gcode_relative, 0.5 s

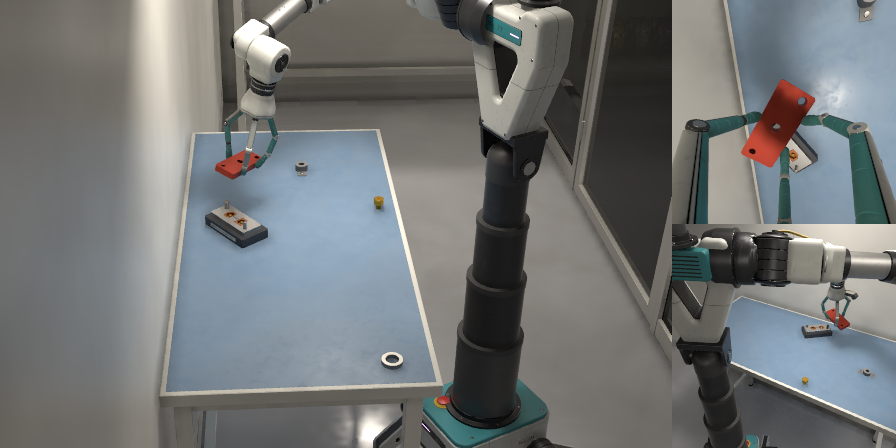R 441 -470 984, 20 -13 -97, -48 85 -21, 63, tips 0 -45 199, 29 18 199, -29 18 198. Base. Camera 1282 1504 2113, -42 -75 -52, -88 48 1

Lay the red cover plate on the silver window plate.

G91 G1 X15.1 Y22.0 Z-4.6 A-0.3 B5.0 C20.2 S47.4
